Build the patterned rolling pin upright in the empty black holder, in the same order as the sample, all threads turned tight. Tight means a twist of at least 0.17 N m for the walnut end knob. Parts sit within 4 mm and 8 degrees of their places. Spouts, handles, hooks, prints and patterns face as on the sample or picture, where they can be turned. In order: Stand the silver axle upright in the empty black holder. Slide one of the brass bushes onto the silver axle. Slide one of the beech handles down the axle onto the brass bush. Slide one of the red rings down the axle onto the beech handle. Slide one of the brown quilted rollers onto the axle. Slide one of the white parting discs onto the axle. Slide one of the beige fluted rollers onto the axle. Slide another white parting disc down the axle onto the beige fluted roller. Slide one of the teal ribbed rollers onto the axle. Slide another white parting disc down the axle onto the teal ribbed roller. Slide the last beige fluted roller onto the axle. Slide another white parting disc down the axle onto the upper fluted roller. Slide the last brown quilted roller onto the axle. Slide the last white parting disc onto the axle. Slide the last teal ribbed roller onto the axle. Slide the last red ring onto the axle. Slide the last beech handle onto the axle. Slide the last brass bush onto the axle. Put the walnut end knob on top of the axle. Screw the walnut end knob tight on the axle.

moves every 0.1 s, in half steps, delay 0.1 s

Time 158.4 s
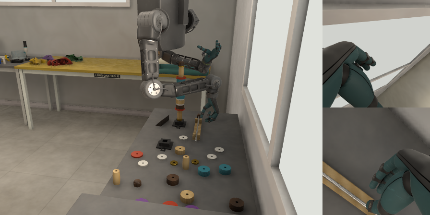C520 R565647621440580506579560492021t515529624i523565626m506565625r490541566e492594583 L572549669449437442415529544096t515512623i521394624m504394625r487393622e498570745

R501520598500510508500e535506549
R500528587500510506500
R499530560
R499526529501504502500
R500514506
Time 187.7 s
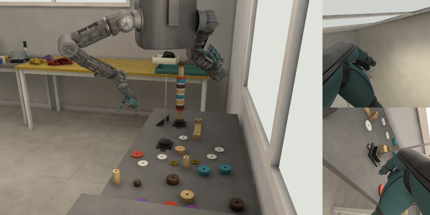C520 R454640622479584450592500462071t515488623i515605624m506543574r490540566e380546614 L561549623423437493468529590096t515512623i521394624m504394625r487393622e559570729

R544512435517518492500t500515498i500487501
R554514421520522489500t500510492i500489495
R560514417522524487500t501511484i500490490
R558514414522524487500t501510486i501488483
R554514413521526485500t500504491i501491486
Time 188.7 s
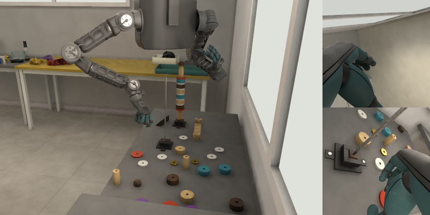C520 R481648580490599491569500428025t516519607i516576608m506543573r490540565e389555600 L561549623423437493468529590096t515512623i521394624m504394625r487393622e559570729

R544514406518520478500t500497500i500502500m500500501r500500501e529518470
R544514406519520476500t500497500
R544514412517520476500
R545516417514522477500
R545518425512524476500
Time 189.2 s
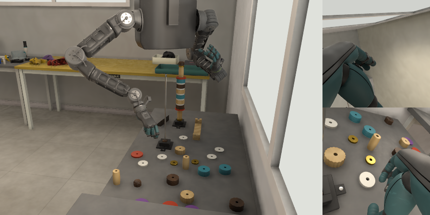C520 R493652556512599507554500416027t516517607i516576607m506543574r490540566e398562593 L561549623423437493468529590096t515512623i521394624m504394625r487393622e559570729

R546518429512524476500
R547522434510526478500
R548526438508526477500e552540493
R546534444508526477500
R541538447505524481500
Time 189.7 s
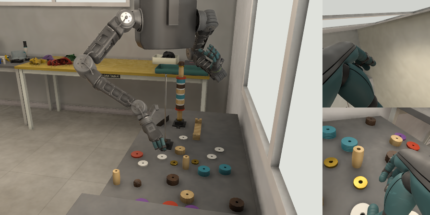C520 R505657539533594512535500406028t516517607i516576607m506543574r490540566e408570590 L561549623423437493468529590096t515512623i521394624m504394625r487393622e559570729

R530536467504518486500
R514530485
R503518495501504498500
hold
hold
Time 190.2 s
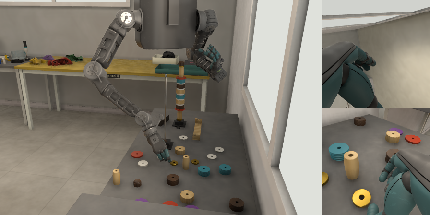C520 R512665531544589510522500402028t516517607i516576607m506543574r490540566e419578592 L561549623423437493468529590096t515512623i521394624m504394625r487393622e559570729

R499500502
hold
R504502501
R508504502
R510506503
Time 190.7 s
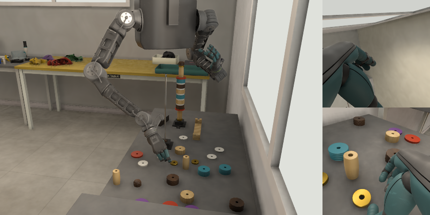C520 R513665531544589510522500402028t516517607i516576607m506543574r490540566e420578592 L561549623423437493468529590096t515512623i521394624m504394625r487393622e559570729

R510506503
R508506502
R508508502
R510508503
R510506503
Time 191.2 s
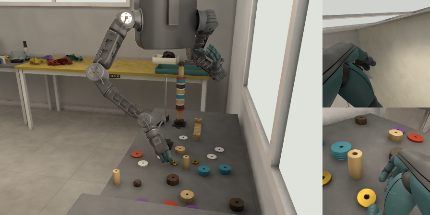C520 R515667531544589510522500402028t516517607i516576607m506543574r490540566e422580592 L561549623423437493468529590096t515512623i521394624m504394625r487393622e559570729

R510506503498500501500
R508508502
R507508504500500500500
R508508502
R508508502
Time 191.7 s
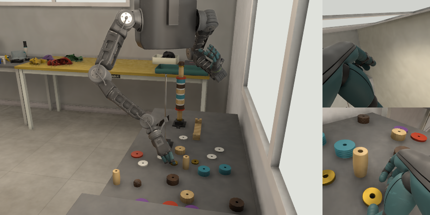C520 R518669532544589509522499402028t516517607i516576607m506543574r490540566e425582593 L561549623423437493468529590096t515512623i521394624m504394625r487393622e559570729

R508508502
R506510502
R504510501
R502508501
R502506501
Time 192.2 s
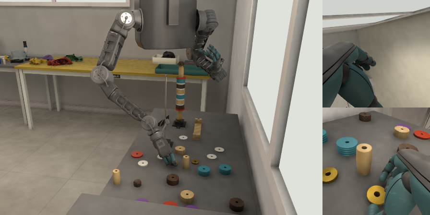C520 R519671533544589509522499402028t516517607i516576607m506543574r490540566e427583594 L561549623423437493468529590096t515512623i521394624m504394625r487393622e559570729

R502506501
hold
R499504502
R500504500
R500504500
